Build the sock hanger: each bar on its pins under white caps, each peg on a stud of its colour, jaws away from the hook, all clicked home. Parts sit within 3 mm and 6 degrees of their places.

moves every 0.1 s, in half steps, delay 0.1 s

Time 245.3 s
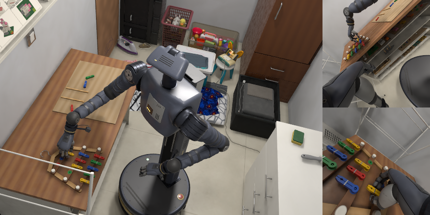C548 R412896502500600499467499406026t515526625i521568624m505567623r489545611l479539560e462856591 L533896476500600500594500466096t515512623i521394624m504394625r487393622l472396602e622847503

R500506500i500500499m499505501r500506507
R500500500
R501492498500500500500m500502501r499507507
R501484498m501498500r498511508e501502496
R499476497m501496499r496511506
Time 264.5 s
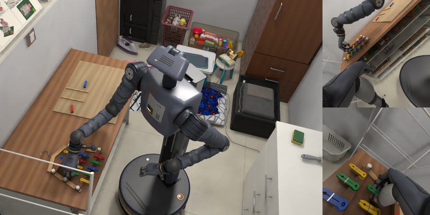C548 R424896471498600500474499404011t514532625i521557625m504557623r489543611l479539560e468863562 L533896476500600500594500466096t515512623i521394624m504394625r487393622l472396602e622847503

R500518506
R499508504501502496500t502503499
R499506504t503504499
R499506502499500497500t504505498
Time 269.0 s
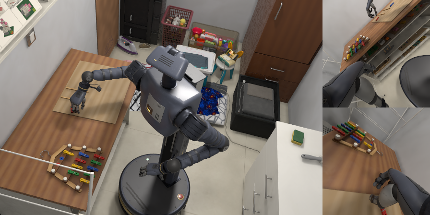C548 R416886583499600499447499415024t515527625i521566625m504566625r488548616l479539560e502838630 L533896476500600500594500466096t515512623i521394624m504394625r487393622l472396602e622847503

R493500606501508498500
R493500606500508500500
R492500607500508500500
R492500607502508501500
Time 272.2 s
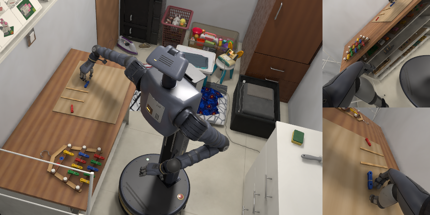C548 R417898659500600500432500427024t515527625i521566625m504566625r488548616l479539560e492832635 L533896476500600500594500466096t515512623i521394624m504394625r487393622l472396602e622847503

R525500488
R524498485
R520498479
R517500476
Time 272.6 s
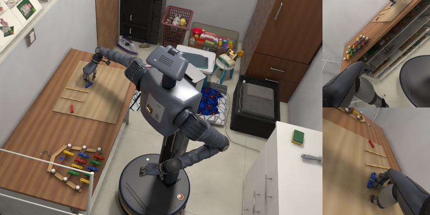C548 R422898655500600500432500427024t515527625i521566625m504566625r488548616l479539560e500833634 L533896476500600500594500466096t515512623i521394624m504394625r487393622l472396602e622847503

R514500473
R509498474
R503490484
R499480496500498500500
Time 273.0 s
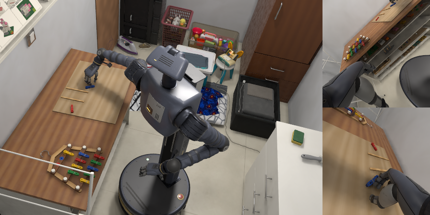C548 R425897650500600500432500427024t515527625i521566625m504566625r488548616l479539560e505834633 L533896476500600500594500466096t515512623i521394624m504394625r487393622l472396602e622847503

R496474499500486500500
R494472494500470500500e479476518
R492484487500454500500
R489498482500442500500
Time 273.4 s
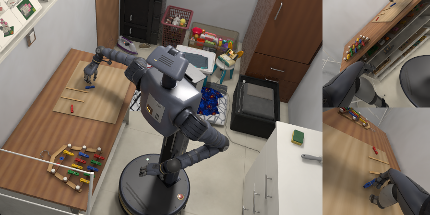C548 R424892649500600500444500417024t515527625i521566625m504566625r488548616l479539560e500830636 L533896476500600500594500466096t515512623i521394624m504394625r487393622l472396602e622847503

R488504479500436500500
R488506479500436500500
R491504482500442500500
R493502483500452500500
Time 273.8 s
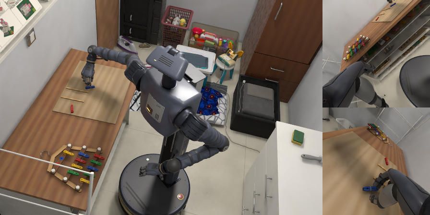C548 R421893645500600500489500401024t515527625i521566625m504566625r488548616l479539560e487827637 L533896476500600500594500466096t515512623i521394624m504394625r487393622l472396602e622847503

R496502488500466500500
R496502492500480500500
R499502497501490498500
hold
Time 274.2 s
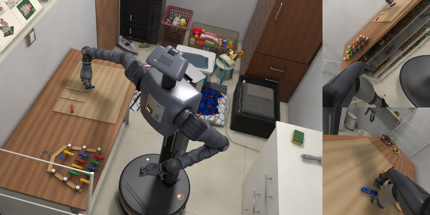C548 R421893643500600500512500401024t515527625i521566625m504566625r488548616l479539560e482826636 L533896476500600500594500466096t515512623i521394624m504394625r487393622l472396602e622847503

hold
hold
R503500499499492502500
R503500499499484502500
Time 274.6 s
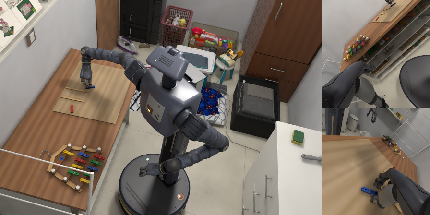C548 R421893643500600500513500401024t515527625i521566625m504566625r488548616l479539560e481826636 L533896476500600500594500466096t515512623i521394624m504394625r487393622l472396602e622847503

R504506499500482500500
R504514499500482500500
R502520501500486500500
R502524501500490500500
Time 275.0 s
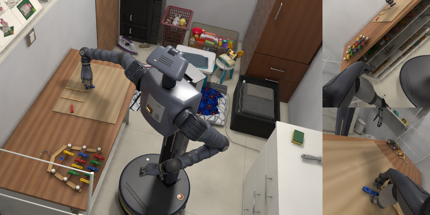C548 R421896643500600499527500404024t515527625i521566625m504566625r488548616l479539560e478826636 L533896476500600500594500466096t515512623i521394624m504394625r487393622l472396602e622847503

R502522501
R502514501
R501506498
hold
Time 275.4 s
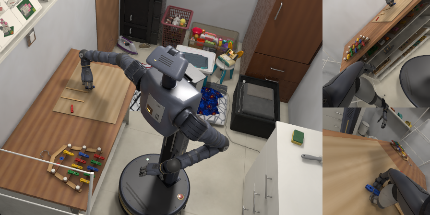C548 R422899643500600499530499404024t515527625i521566625m504566625r488547616l479539560e477827635 L533896476500600500594500466096t515512623i521394624m504394625r487393622l472396602e622847503

R500502500r500502502
hold
Rt500507499i500497500m499497500r500503502
Ri501497500m499496500r500504502
Rr500505503
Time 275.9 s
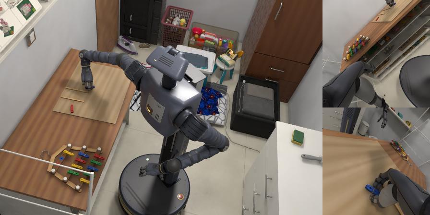C548 R421899643499600499529500404017t515532624i521564625m504564625r489547616l479539560e477827635 L533896476500600500594500466096t515512623i521394624m504394625r487393622l472396602e622847503

Rt500502500i500497500m500496499
Rt500502500i500497500m500495499r499505503
Rt500503500i500496500
Rt500504500i500496499m501495499
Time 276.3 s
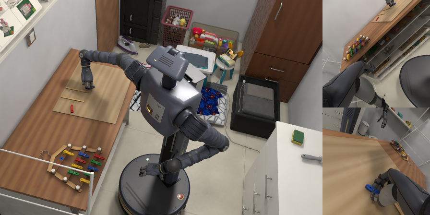C548 R421899643499600499529500404012t515534625i522560625m503560625r489548616l479539560e477827635 L533896476500600500594500466096t515512623i521394624m504394625r487393622l472396602e622847503

Rt500505499i499495499r498505503
Ri499494498
Rr499504502
Rt500504499i500494498m500496498
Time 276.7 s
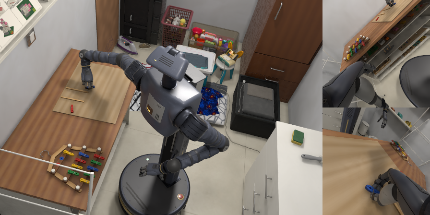C548 R422899643499600499529500404011t515533625i521559625m504559625r488548617l479539560e477827635 L533896476500600500594500466096t515512623i521394624m504394625r487393622l472396602e622847503

hold
hold
R500490500
R501474498
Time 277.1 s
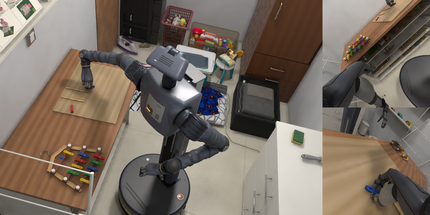C548 R422898643500600499529500404011t514532625i522557624m504559625r488550618l479539560e477826635 L533896476500600500594500466096t515512623i521394624m504394625r487393622l472396602e622847503

R498450480500502500500t501502499e526482517
R497436459500506500500t502504498
R493450428500508500500t502506498r499502501
R492476402500510500500t503509497
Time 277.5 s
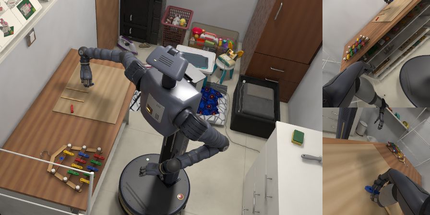C548 R421887634499600500526500403011t515531625i522556624m504558625r487551618l479539560e484825638 L533896476500600500594500466096t515512623i521394624m504394625r487393622l472396602e622847503

R489492390498512499500t503512497r499503501
R488500390498514499500r499502501
R488502390498514499500
R488500388498514499500
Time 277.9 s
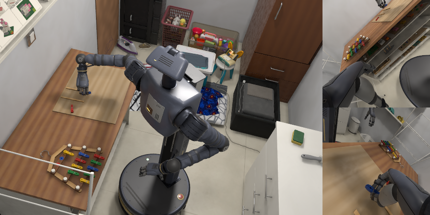C548 R419887610500600500516500401010t516533624i522558625m504558625r486553619l479539560e488831635 L533896476500600500594500466096t515512623i521394624m504394625r487393622l472396602e622847503

R490500389498514499500
R489500390498512499500e490518486
R488500390498512499500
R488500390499514502500
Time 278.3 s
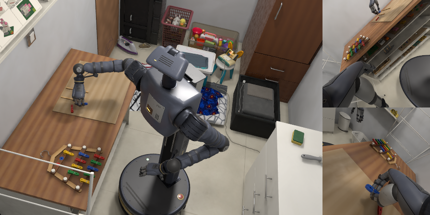C548 R417886585501600500507500400010t516533624i522558625m504558625r486553619l479539560e486835632 L533896476500600500594500466096t515512623i521394624m504394625r487393622l472396602e622847503

R489500390499514502500
R489500390498512499500
R488500390498512499500
R488500390499514502500
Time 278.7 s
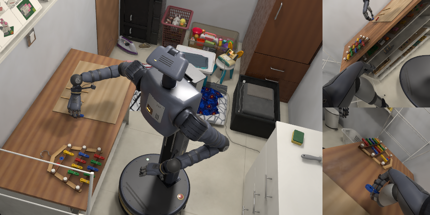C548 R414887558500600500495500400010t516533624i522558625m504558625r486553619l479539560e479840626 L533896476500600500594500466096t515512623i521394624m504394625r487393622l472396602e622847503

R489500392499514502500
R489500392498512499500
R489500390498512499500e460536439
R489500390500514500500e464540428
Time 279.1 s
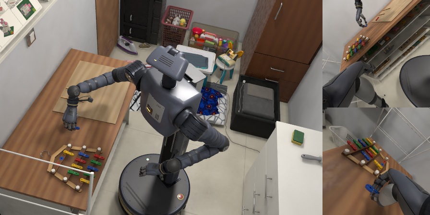C548 R412886537500600500487500401010t516533624i522558625m504558625r486553619l479539560e469846615 L533896476500600500594500466096t515512623i521394624m504394625r487393622l472396602e622847503

R489500390500514500500
R489500390500514500500
R489500390497512501500
R489502392497512501500
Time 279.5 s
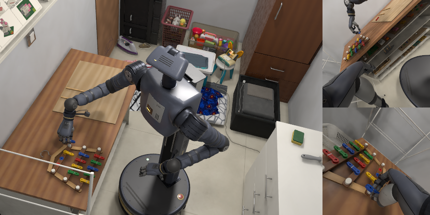C548 R410886509500600500476500403010t516533624i522558625m504558625r486553619l479539560e462853597 L533896476500600500594500466096t515512623i521394624m504394625r487393622l472396602e622847503

R491506399500512500500
R492512413500510500500
R494518445499506502500
R498522476499504502500
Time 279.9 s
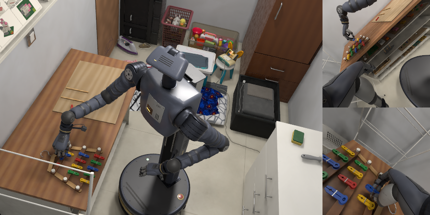C548 R409889494500600500470500405010t516533624i522558625m504558625r486553619l479539560e459857581 L533896475500600500594500466096t515512623i521394624m504394625r487393622l472396602e622847503

R499514496
R500506500
hold
R500500500
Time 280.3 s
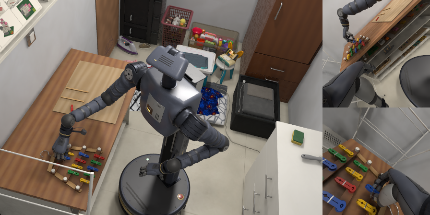C548 R409891493500600500469500405010t516533624i522558625m504558625r486553619l479539560e459857580 L533896476500600500594500466096t515512623i521394624m504394625r487393622l472396602e622847503

Rt498501500r502495498
Rt497502500r502495497
Rt496503500r502495497
Rt496505499m500497499r501496498
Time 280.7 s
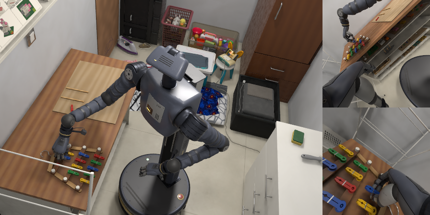C548 R409891493500600500469500405011t514531625i522556624m504557624r488548616l479539560e459857580 L533896476500600500594500466096t515512623i521394624m504394625r487393622l472396602e622847503

Rt498508499r501499500
Rt500510498
hold
hold
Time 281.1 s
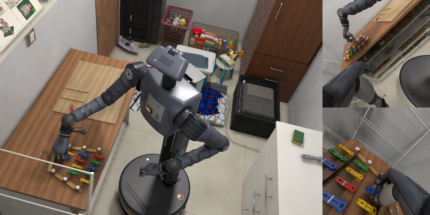C548 R409891493500600500469500405010t512532626i522556624m504558625r489547616l479539560e459857580 L533896476500600500594500466096t515512623i521394624m504394625r487393622l472396602e622847503

hold
hold
R501502498505504498500
R501506496508508496500
R499508496507506498500
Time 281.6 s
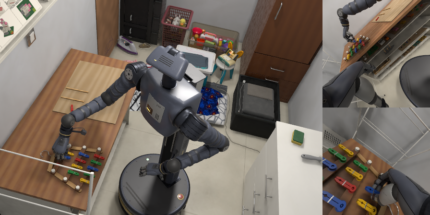C548 R409891493501600502467502406010t512532626i522556624m504558625r489547616l479539560e459858578 L533896476500600500594500466096t515512623i521394624m504394625r487393622l472396602e622847503

R501508498503502499500
R500508500
R498510499
R499520497
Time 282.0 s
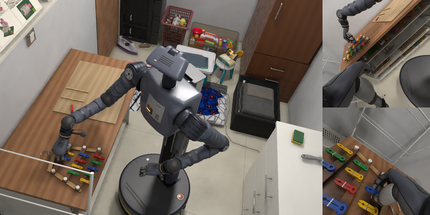C548 R409893492502600504465504406010t513532626i522556624m504558624r489546616l479539560e459858577 L533896476500600500594500466096t515512623i521394624m504394625r487393622l472396602e622847503

R500528500503500499500t503503498r499502501
R501534504t503501499r499505503
R502538507503500497500t503501499r499505503
R503538510t504506498r499505503
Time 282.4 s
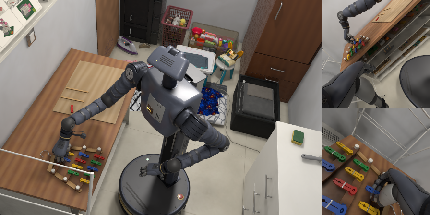C548 R409895491500600504465504406011t515530625i522556624m504556624r489543612l479539560e459858577 L533896476500600500594500466096t515512623i521394624m504394625r487393622l472396602e622847503

R502538511t503510497m500498499r499505503
R504536512505500493500t502514496m500497499
R504530512
R501518509502502494500e509506499
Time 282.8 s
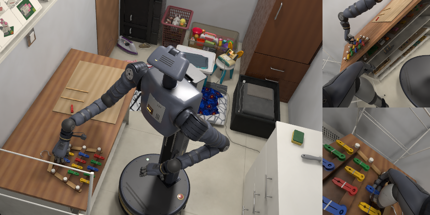C548 R408896491500600505466504406010t516531624i522556624m504555622r489543610l479539560e459858577 L533896476500600500594500466096t515512623i521394624m504394625r487393622l472396602e622847503

R500508506499502496500t498504500r500502502
R501506504t497505500r500503503
Rt496505500r500504503
Rt496508499
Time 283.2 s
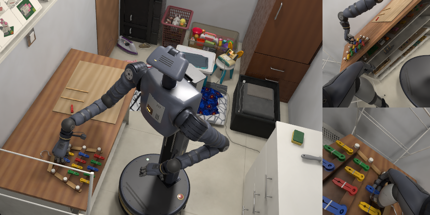C548 R408896491501600504465504406010t515531625i522556624m504556623r489544611l479539560e460859576 L533896476500600500594500466096t515512623i521394624m504394625r487393622l472396602e622847503

Rt497510498m500497499r499505503
R501510504501498498500t498511497
R500510506501488498500
R501508509501480498500
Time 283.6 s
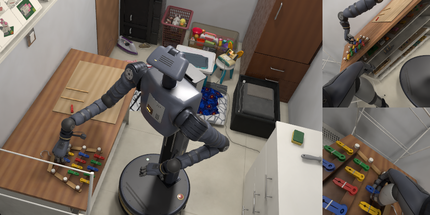C548 R409896492501600504467504406010t514532626i522557624m504556624r489545612l479539560e459858577 L533896476500600500594500466096t515512623i521394624m504394625r487393622l472396602e622847503

R501508509501484498500
hold
hold
Rt502495500i500503500m500503500r500502502
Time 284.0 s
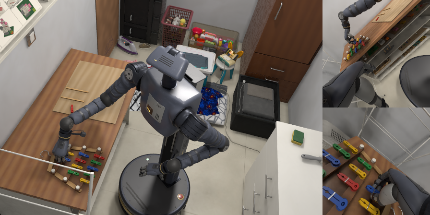C548 R409896492501600504475504403010t514532625i522557624m503557624r489545612l479539560e458857578 L533896476500600500594500466096t515512623i521394624m504394625r487393622l472396602e622847503

Rt504496499i499503500r500503502
Rt506497499i499503500m501503500r499504503
Rt502495500i499503500m501503500
R499508502t498492500i500503500m501503500r499505503
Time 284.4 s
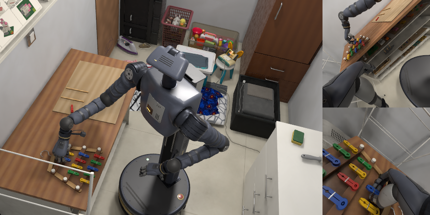C548 R409896492501600504475504403017t519528625i521561624m504559623r489546612l479539560e458857578 L533896476500600500594500466096t515512623i521394624m504394625r487393622l472396602e622847503

Rt496493500i501503500m500503500r499505503
Rt497496500i501503500m499503500
Rt498499500i501503500m499503499
Rt498500500m499503499r499504503
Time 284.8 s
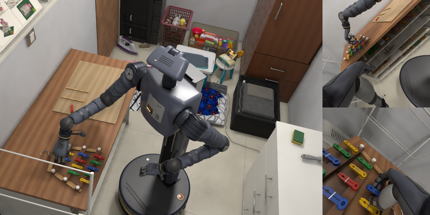C548 R409896492501600504475504403027t515522625i522565624m504563623r489546612l479539560e458857578 L533896476500600500594500466096t515512623i521394624m504394625r487393622l472396602e622847503

Rt498499500i500503499m499504500r500504503
Rm499504501
Rt500500501
Rt501500500m500501501
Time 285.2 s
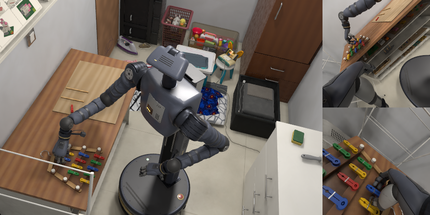C548 R409896493501600504475504403030t514522625i522567623m503566623r489546612l479539560e458857578 L533896476500600500594500466096t515512623i521394624m504394625r487393622l472396602e622847503

Rt502500500m501502502r499506506
R500500500500500500500t501500500
R500490500m502503503r498507507
R499482497m501501501r497508507
R499476497m500499499r497506504
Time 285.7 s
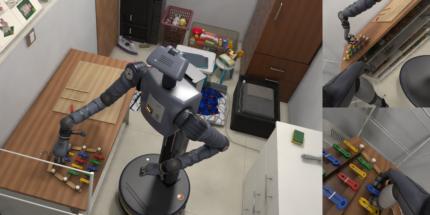C548 R409894493501600504475504403031t515522625i522568623m504569625r488550617l479539560e458857578 L533896476500600500594500466096t515512623i521394624m504394625r487393622l472396602e622847503

R499472502t500501500i500500501r500499499
R500472511498494499500t500503499i500499501m499498499r502495497
R498474537498478499500t500504500i500499502m500499501
R493480568500460500500t500504499m500499501r501497498
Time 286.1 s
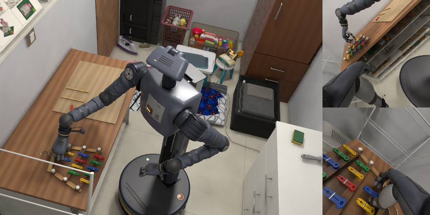C548 R409888494501600504479504402028t515524625i522567624m504567624r487550617l479539560e455855581 L533896476500600500594500466096t515512623i521394624m504394625r487393622l472396602e622847503

R492490590499448497500i499499501
R490496602497442497500e483464562
R490500607499438497500e485464554
R493500606498438499500t500501500
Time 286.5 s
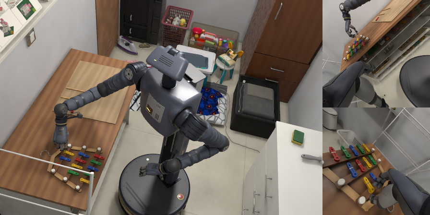C548 R406886517500600503525503403024t515527624i521566625m504566625r488548616l479539560e451847595 L533896476500600500594500466096t515512623i521394624m504394625r487393622l472396602e622847503

R491500605498438499500
R490500607499436497500
R490500607499436497500
R493502606501438498500
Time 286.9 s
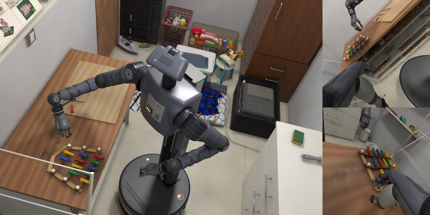C548 R404886537500600501562501422024t515528624i521566625m504566625r488548616l479539560e447838603 L533896476500600500594500466096t515512623i521394624m504394625r487393622l472396602e622847503

R493502606500438500500e478456526
R491500605500438500500r500500501e474438533
R490500607500438500500e474434533
R492502607500438500500e479438529
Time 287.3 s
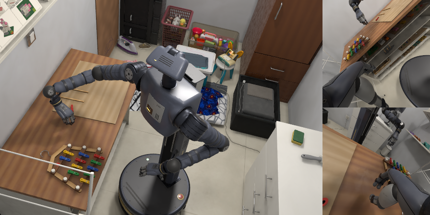C548 R402886563500600500593500464024t516528624i521566625m504566625r488548617l479539560e442826610 L533896476500600500594500466096t515512623i521394624m504394625r487393622l472396602e622847503

R492502607500438500500e487448525
R492502603500438500500e490452522
R494512591500444500500e496466518
R493522576499454502500
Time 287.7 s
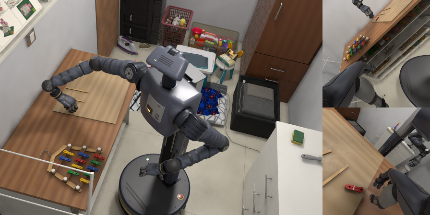C548 R400887584500600500600500504024t516528624i521566625m504566625r488548617l479539560e440816615 L533896476500600500594500466096t515512623i521394624m504394625r487393622l472396602e622847503

R496530543500474500500
R497528514502490501500
R500516500
R501504498
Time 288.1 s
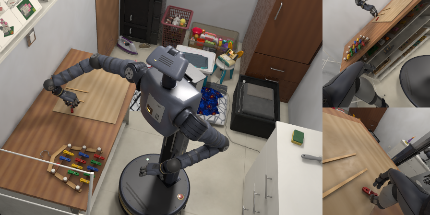C548 R399893592500600500598500521024t515528624i521566625m504566625r488548617l479539560e440817615 L533896476500600500594500466096t515512623i521394624m504394625r487393622l472396602e622847503

hold
hold
R501508498
R503516499498502499500
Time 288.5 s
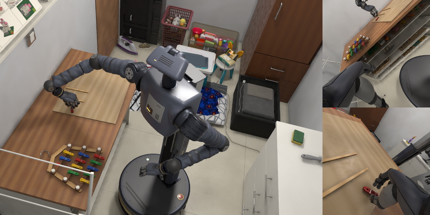C548 R399893591500600500598500521024t515528624i521566625m504566625r488548617l479539560e440817614 L533896476500600500594500466096t515512623i521394624m504394625r487393622l472396602e622847503

R503522499
R500524500
R500522500
R500514500
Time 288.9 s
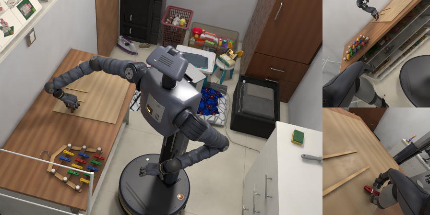C548 R399898591500600499598500520024t515528624i521566625m504566625r488548617l479539560e440820613 L533896476500600500594500466096t515512623i521394624m504394625r487393622l472396602e622847503

R500506500
Rr501500500
hold
Rr500502501
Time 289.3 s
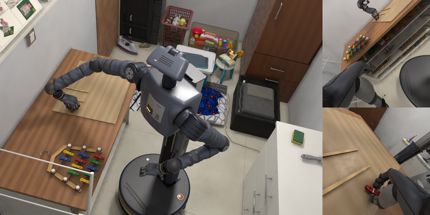C548 R399899591500600499598500520024t515528624i521566625m504566625r489547615l479539560e440820612 L533896476500600500594500466096t515512623i521394624m504394625r487393622l472396602e622847503

Rr500503502
Rt499506500i501497500m500497500r499503502
Ri501496499
Rt500505500i501496499m500497500r499503502
Rt500503500i500496499m500496500r499503502
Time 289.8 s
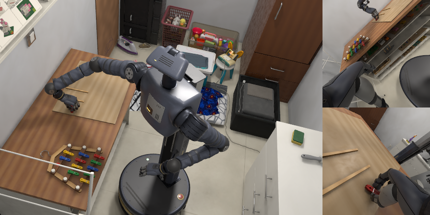C548 R399899591500600499598500520016t515532624i522563625m504564625r488547616l479539560e440820612 L533896476500600500594500466096t515512623i521394624m504394625r487393622l472396602e622847503

Rt501504500i500497500m500496500
Rt501506499i500497500m500496499
Rt501506499i500497500m500495499r500502502
Ri500496499m500495498
Rt501504499m500495498r500501502
Rt500503499m500495498r500502502
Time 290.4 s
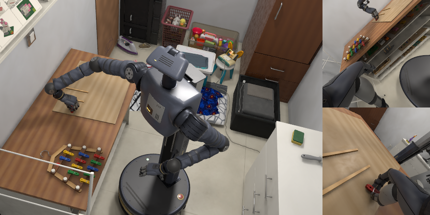C548 R399899591500600499598500520011t515534625i522560625m504559625r488547616l479539560e440820612 L533896476500600500594500466096t515512623i521394624m504394625r487393622l472396602e622847503

Rt500502499
hold
hold
R500490500
